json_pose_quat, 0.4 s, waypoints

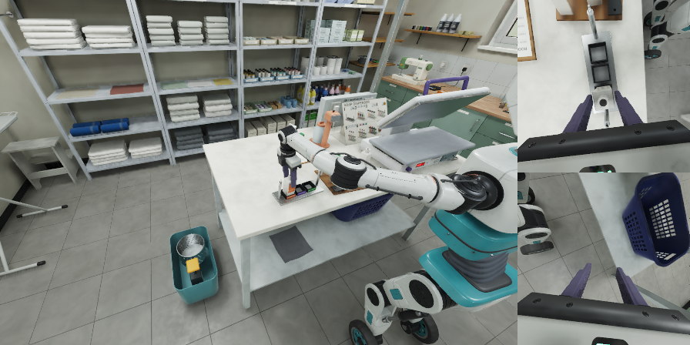R 258 -360 728, 36 7 -93, 86 -41 30, 60. L 482 557 954, 3 -17 -98, -98 -19 0, 53. Base. Camera -244 915 1610, 76 -21 -61, -25 -97 3
{"right": {"position": [0.258, -0.360, 0.728], "rotation": [0.070, 0.820, 0.541, 0.175], "gripper": 0.060}, "left": {"position": [0.482, 0.557, 0.954], "rotation": [0.057, 0.770, -0.632, 0.068], "gripper": 0.053}, "base": [0.000, 0.000, 0.000]}

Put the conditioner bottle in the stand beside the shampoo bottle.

{"left": {"position": [0.481, 0.558, 0.997], "rotation": [0.054, 0.780, -0.619, 0.070]}}
